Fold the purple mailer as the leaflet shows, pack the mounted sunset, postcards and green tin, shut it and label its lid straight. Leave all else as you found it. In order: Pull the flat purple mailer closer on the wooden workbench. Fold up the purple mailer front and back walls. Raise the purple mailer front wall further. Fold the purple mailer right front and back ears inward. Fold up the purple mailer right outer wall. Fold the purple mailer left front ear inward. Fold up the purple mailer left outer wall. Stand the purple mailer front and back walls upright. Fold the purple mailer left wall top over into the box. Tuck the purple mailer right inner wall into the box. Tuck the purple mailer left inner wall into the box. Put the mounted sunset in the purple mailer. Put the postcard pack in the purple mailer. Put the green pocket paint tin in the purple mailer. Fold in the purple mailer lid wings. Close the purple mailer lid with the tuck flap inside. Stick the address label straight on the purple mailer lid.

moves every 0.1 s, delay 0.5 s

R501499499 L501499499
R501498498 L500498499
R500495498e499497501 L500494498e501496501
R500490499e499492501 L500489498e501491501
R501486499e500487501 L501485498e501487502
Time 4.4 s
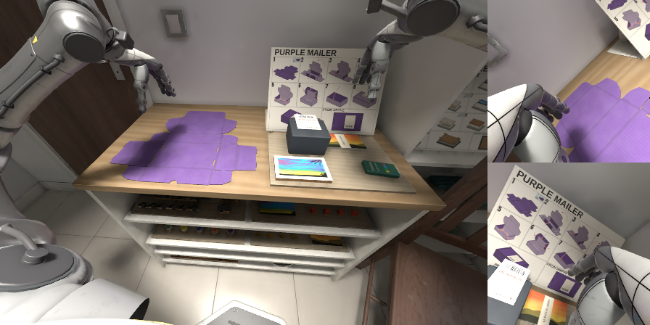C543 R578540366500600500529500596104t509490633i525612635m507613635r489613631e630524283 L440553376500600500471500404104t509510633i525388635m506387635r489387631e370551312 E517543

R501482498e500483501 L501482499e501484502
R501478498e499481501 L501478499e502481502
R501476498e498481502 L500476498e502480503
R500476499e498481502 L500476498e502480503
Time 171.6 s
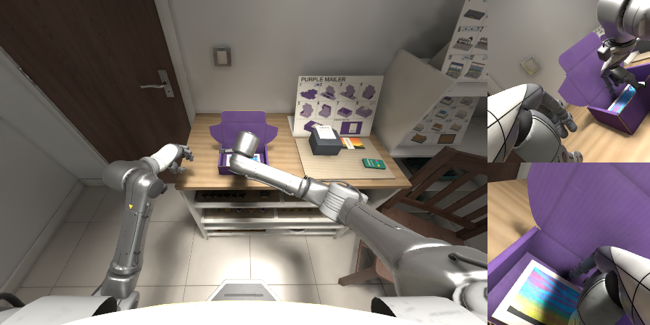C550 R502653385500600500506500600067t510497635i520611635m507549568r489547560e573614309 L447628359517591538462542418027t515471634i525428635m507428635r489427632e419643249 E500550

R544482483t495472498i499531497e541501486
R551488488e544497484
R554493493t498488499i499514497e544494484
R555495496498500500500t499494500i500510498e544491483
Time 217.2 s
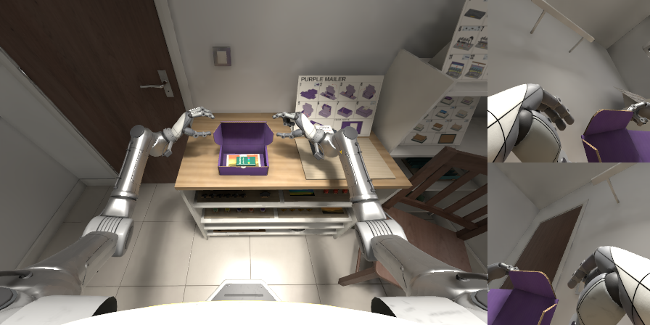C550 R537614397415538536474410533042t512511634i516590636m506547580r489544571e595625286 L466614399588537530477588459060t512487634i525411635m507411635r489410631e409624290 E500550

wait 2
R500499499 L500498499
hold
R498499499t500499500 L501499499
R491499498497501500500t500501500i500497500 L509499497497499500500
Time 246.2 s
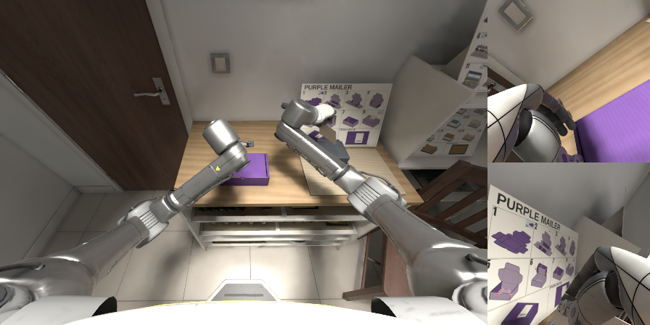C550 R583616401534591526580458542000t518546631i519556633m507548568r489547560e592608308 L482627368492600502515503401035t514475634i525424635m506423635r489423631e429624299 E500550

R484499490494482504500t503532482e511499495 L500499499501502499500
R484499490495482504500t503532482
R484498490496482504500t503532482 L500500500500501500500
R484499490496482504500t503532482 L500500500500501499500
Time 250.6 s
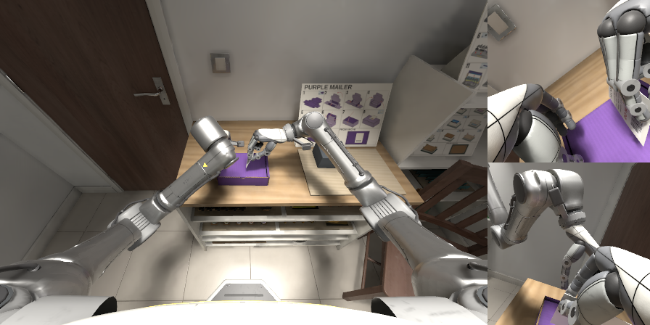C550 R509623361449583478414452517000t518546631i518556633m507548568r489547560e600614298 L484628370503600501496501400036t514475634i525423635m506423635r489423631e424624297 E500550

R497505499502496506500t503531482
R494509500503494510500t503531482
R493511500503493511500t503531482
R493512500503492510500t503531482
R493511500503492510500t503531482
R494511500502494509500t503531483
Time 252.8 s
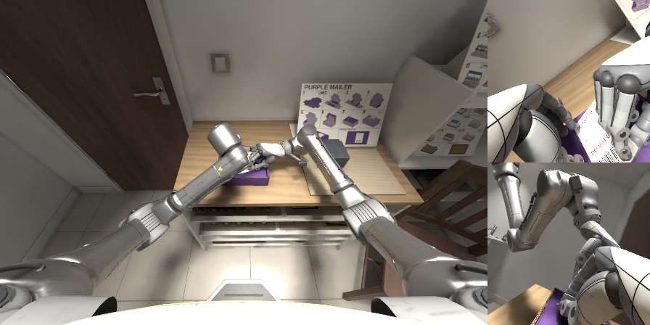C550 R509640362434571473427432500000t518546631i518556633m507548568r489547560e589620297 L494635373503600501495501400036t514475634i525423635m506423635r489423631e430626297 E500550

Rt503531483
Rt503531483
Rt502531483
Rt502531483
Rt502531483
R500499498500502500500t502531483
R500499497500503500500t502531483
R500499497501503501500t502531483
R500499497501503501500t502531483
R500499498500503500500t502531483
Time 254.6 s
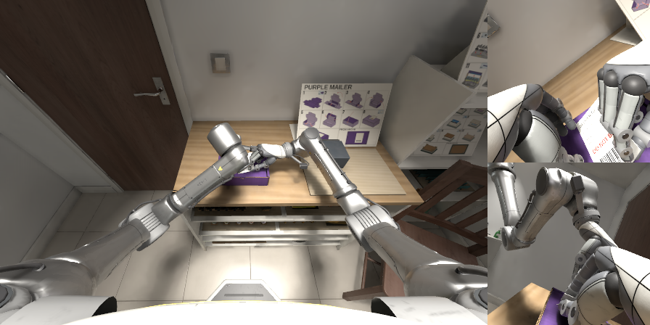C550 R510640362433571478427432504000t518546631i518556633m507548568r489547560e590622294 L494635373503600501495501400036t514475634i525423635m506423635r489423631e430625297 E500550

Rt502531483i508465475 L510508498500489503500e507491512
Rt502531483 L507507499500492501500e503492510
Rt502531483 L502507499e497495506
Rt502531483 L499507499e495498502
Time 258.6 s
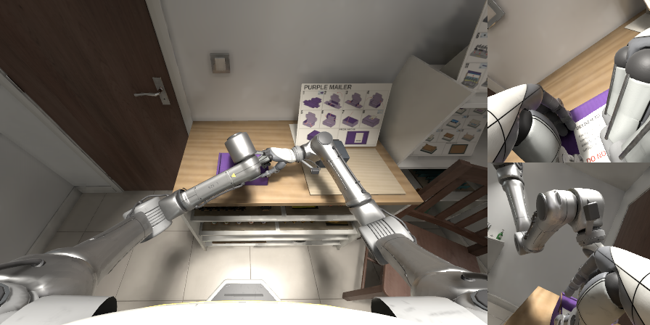C550 R518637354433571478427432504016t515528634i517573635m507547580r489543571e598624286 L499642373499600502513503401035t514475634i525425635m506423635r489423631e432623302 E500550

R502493501500504497500 L498501499
R505487503501508493500 L498498499i501491501
R506490503501511490500 L499495499
R505496504501513490500e517495491 L501492498500499501500
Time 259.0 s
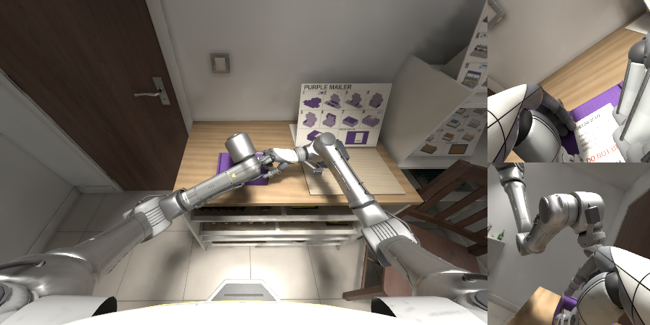C550 R519637353433571478427432504015t515529634i517573635m507547580r489543571e599624285 L499642373499600503513503401035t514475634i525425636m506423635r489423631e432623302 E500550

R504499504502513490500 L502493496500499502500i500504499
R505500504502513489500 L503496495500499502500i500507499
R504501504502514489500 L504498495500499502500e504496505
R503501505502514489500 L504498495500498502500e502493508
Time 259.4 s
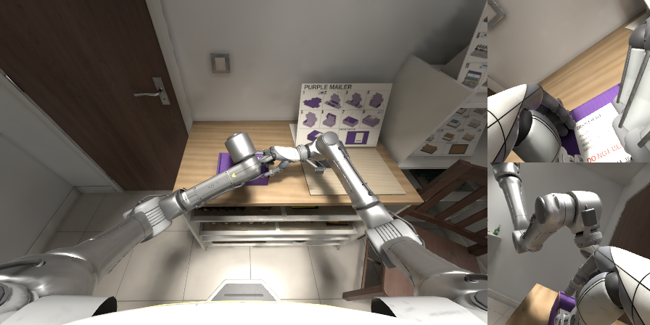C550 R521635354435574482424435508015t515529634i517573635m507547580r489543571e602623284 L499641373499600502513502401038t514475634i525420636m506423635r489423631e432622302 E500550

R503501505502513489500 L504499496500498502500e502493508
R503502505502513489500 L504499496500498502500e503493507
R503503504502514489500 L504500495500498502500e504496505
R503503504502514489500 L504499495500499502500
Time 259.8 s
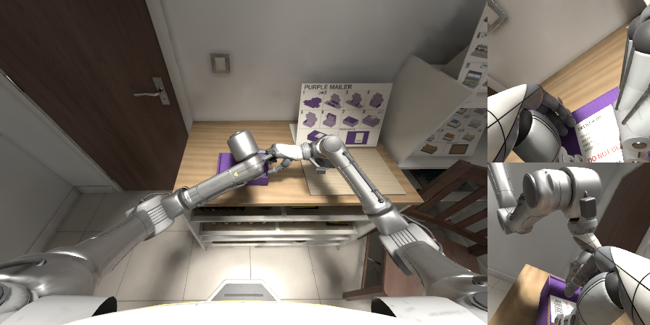C550 R524634357446584494417448523015t515529634i517573635m507547580r489543571e609621280 L500639372497600502514503401038t514475634i525420636m506423635r489423631e434622303 E500550

R502507505502513490500 L504499495500499502500
R502513504502511491500 L504499496500499502500
R501513502501506494500 L502501497
R499510500 L500502498
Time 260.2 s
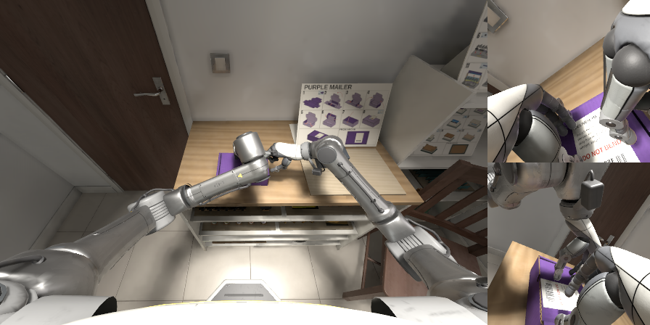C550 R527636360461592506416462539015t515529634i517573635m507547580r489543571e611621277 L502639370493600502517503402036t514475634i525423635m506423635r489423631e435619305 E500550

R499508499
R499507499 L499501499
R499504499 L499502499500499500500
R499501499 L499502499
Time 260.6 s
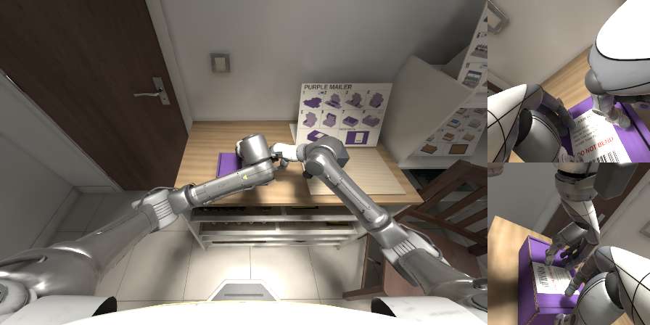C550 R529639363476596514420472554015t515529634i517573635m507547580r489543571e608624275 L504639368490599502519504402036t514475634i525423635m506423635r489423631e438619306 E500550

L499502499500500500500
L499502499
L498501500
L496500502500501500500
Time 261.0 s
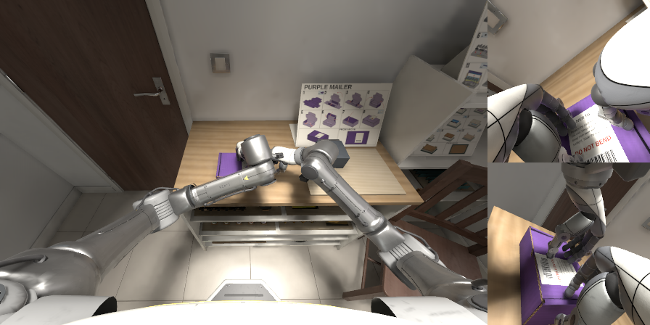C550 R529643363478597514421474555015t515529634i517573635m507547580r489543571e607626274 L504640368490599502519504402036t514475634i525423635m506423635r489423631e438619306 E500550

L495499503
L495499503500501500500i499500500
L495499503500502500500
Ri499499501 L495499502
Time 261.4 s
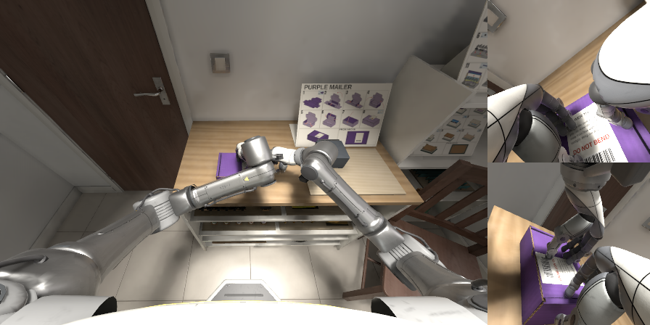C550 R529644363478597515421474555015t515529634i516573635m507547580r489543571e607626274 L504641368490599502519504402036t514475634i525423635m506423635r489423631e438619306 E500550

L495499502
L495499502501501500500
hold
R499501500500501499500 L498500500
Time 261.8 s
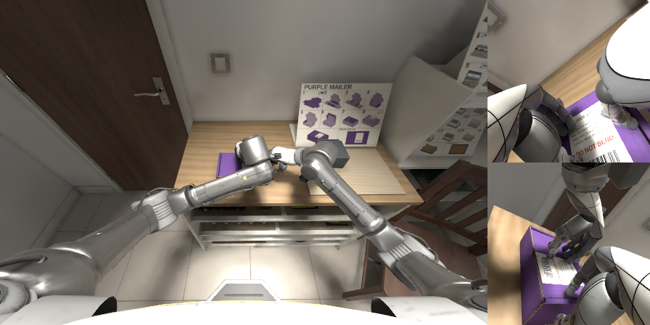C550 R529644363478597515421474555015t515529634i516573635m507547580r489543571e607626274 L503641370489599502518504402036t514475634i525423635m506423635r489423631e437619306 E500550

hold
Ri500501499
R500501499500500500500
hold
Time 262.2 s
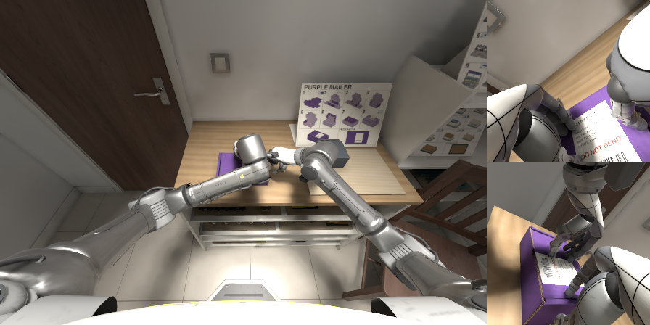C550 R529644363478596515421474555015t515529634i516572636m507547580r489543571e607626274 L501641371489599502516504401036t514475634i524423635m506423635r489423631e435619306 E500550

Li501500500
L500500499
hold
hold
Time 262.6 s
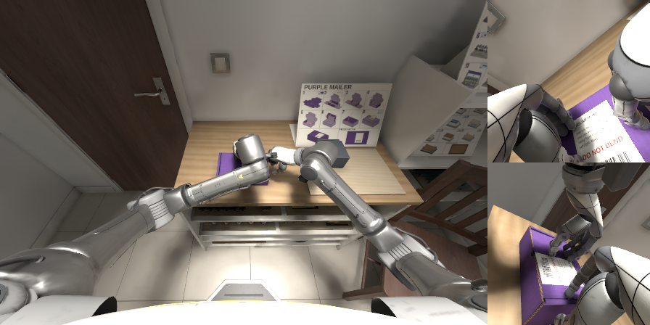C550 R529644363479597515421474555015t515529634i516572635m507547580r489543571e607626274 L501641371489599503516504401036t514475634i524423635m506423635r489423631e435619306 E500550

R498501499 L504498497
R498502499 L508497494499499499500
R498503499i500500501 L511497492500498500500
R497503498500501499500 L510499492500498500500
L506501495
L501502498
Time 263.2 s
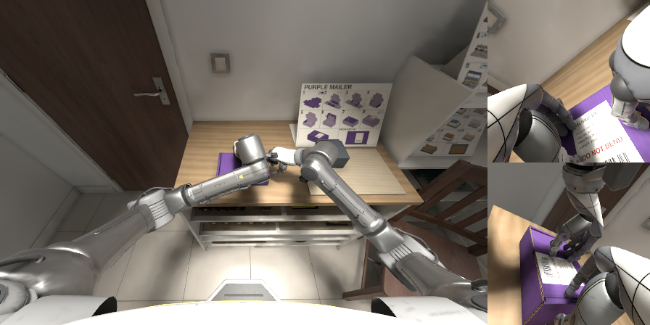C550 R529644363478596515421474555016t515529634i516573635m507547580r489543571e607626274 L501641371489599503516505401036t514475634i525423635m506423635r489423631e435619306 E500550

L498503499
Ri500501500 L498503500
Ri500502500 L497502501i499500500
R498504499 L495502502500501500500
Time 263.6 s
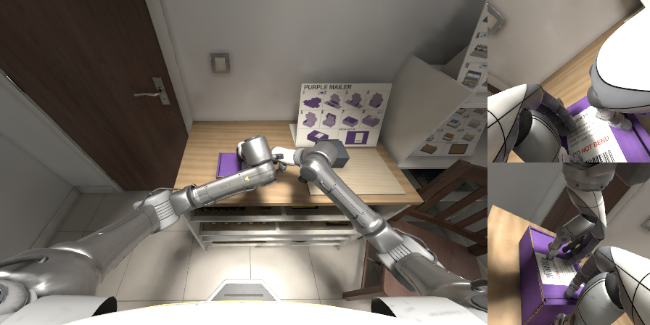C550 R529644363478596516421473556015t515529634i516572635m507547580r489543571e606627274 L505641369490599502518504402036t514475634i525423635m506423635r489423631e439619306 E500550

L493502503i499499501
L493502503499501500500i500498501
L494502503i500497501
Ri501502501 L493502503500501501500
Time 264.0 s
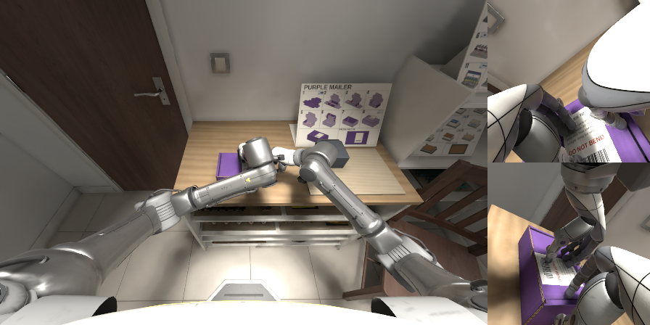C550 R528644364479596516422473556015t515529634i516572635m507547580r489543571e606627274 L506642368490599502518504402036t514475634i525424635m506423635r489423631e439620306 E500550

L493502504i500494501e493496503
L494502504499501500500
Ri500502501 L495502502i500494501
Ri500503501 Li501494501
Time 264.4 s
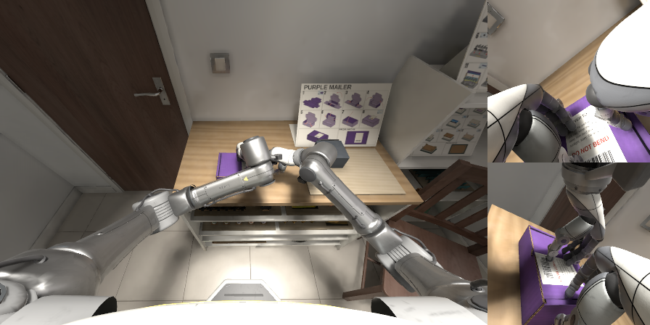C550 R528644364479596516422473556015t515529634i516572635m507547580r489543571e606627274 L504642370490599503517504401035t514476634i525426635m506423635r489423631e437620306 E500550

Li501493501
hold
R499503499499500500500
R506498499500502501500 Li500493501
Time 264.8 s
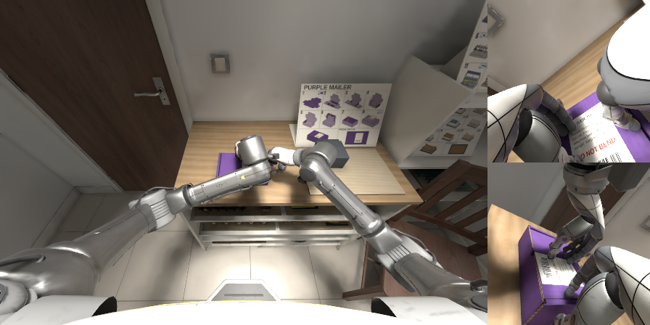C550 R528644364479596516422473556015t515529634i517572635m507547580r489543571e606627274 L502642371490599503515504401035t514476634i524426635m506423635r489423631e435619307 E500550

R513493500502505502500
R515493501504509504500i499500500
R513499501505512505500i499498499
R511506501505513506500 Li501493501
R508511501506512506500
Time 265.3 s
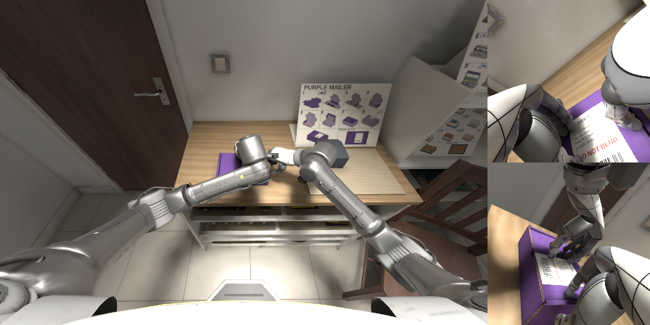C550 R529644364478596516422473556015t515529634i517572636m507547580r489543571e606627274 L502642371490599503515504401036t514476634i525424635m506423635r489423631e435619307 E500550

R503518501504508504500
R498523500502504501500
R494517500 L499503500i501494502
R491508499501501500500 Lt500502500i501492501m500497500r500497500
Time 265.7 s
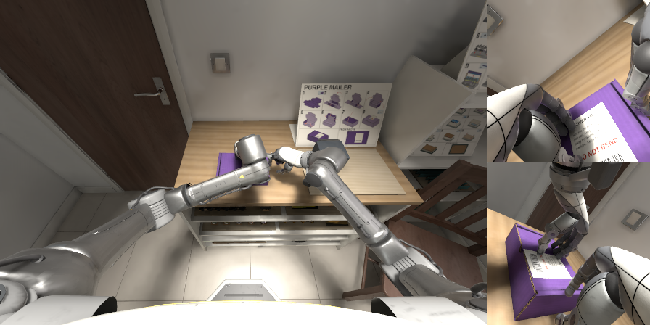C550 R535642364475594523431466564016t515529634i516574636m507547580r489543571e606630265 L502642371490599503515504401036t514476634i524424635m506423635r489423631e435619307 E500550

R493502499 L504504498i501490501
L510504498t500501500i501491501m500498500r500498500
L513504498t499504500i501489501m500497500r500497500
L514504497t500502500i501493501m500498500r500498500
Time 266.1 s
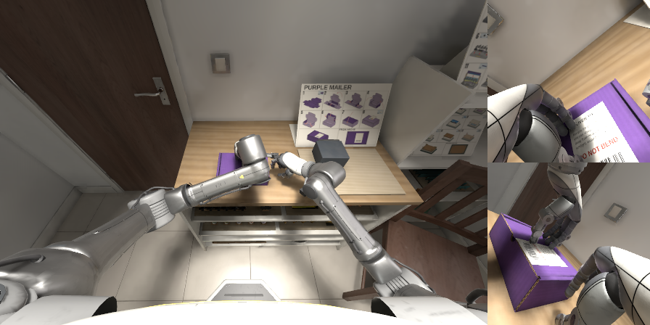C550 R537650365473591532442458570015t515529634i516572635m507547580r489543571e600636256 L502642371490599503515504401037t514476634i525423635m506423635r489423631e435619307 E500550

L514504496t499505500i501491500m500495500r500495500
L513504497t500502500i502496500m500498500r500498500
L513504497t499505500i502496499m500496500r500495500
Ri500501500 L514504497m500497500r500497500
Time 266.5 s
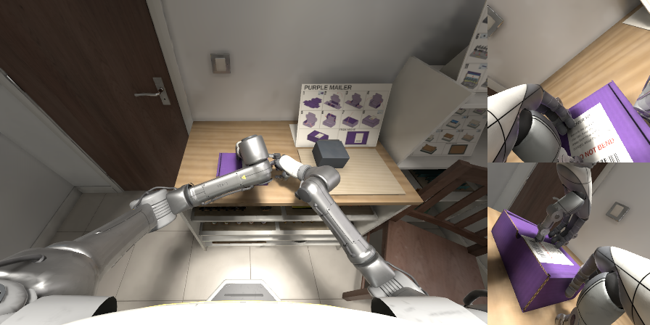C550 R535652365473591533442458570015t515529634i516572635m507547580r489543571e598637255 L504642371490599503515505401042t514477634i524418636m506421635r489420631e437619307 E500550

L513504497t499507500i502497500m500494500r500494500
L513503496i502499500
L508503497
Ri500501501 Li501504500
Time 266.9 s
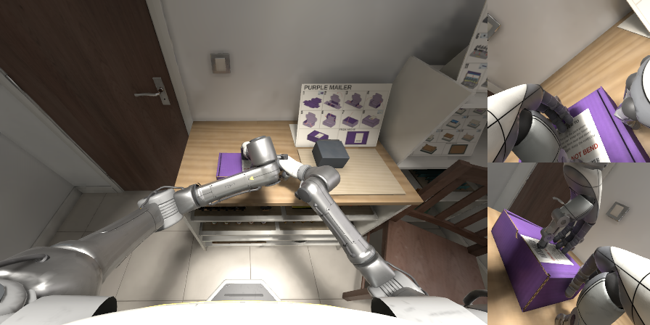C550 R535652365473591533442458570015t515529634i516572635m507547580r489543571e598637255 L510642370490599503515505401052t513481634i524409636m507417635r489416631e442618307 E500550

Li501505501
Lt500502500i501507501
R502497499 L499500497500501500500i501508501
R515485495e513495499 L490489497501503499500t500495500i500504500m500502500r500503500e487498503
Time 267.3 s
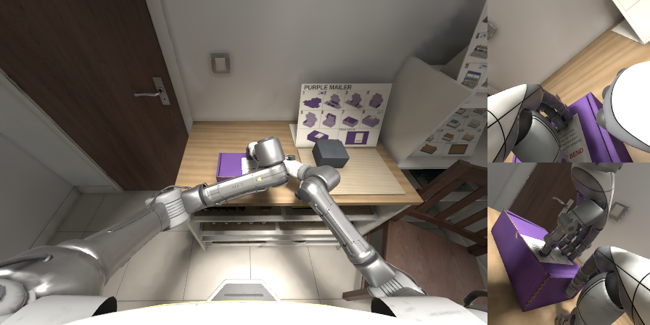C550 R534652365473591533442458570015t515529634i516572635m507547580r489543571e598637255 L516642369490599503515504401062t513486634i526404635m507411635r489411631e447618308 E500550

R528472491t500499500i500500499e525489496 L479476497503505499500t501486499i498507500m500504500e475496505
R528466488500501500500t500498500i500502499 L468472496505508498500t500501500i499501500m500499500r500499500e462498501
R522466487500503500500t500499500i500501499 L461478495506511497500t499505500m500498500e450501495
R514475491500504500500t500496500i500504500 L457482495507512497500e444500490
R508483496499505500500t500498500i500502500 L456484495507512497500e443498486
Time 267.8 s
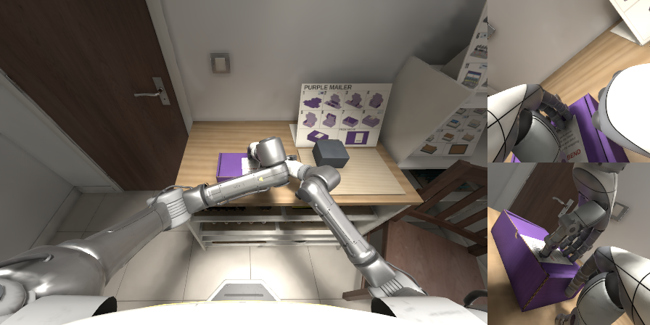C550 R536651365473591533442458570016t515529634i516573636m507547580r489543571e600636254 L516641369490599503514505401063t512488634i526409636m507411635r489410631e445618308 E500550

R507487497499505500500t499495500i500505500 L457487494507512497500i500499500m500499500e442497481
R507488497500505499500t500498500i500502500 L456491493507511497500t500501500e442495476
R506489497500505499500t499495500i499505500 L456493491506510497500e442493470
R505490497500505500500t500498500i500502500 L455496490506510497500t500501500r500499500e444491466
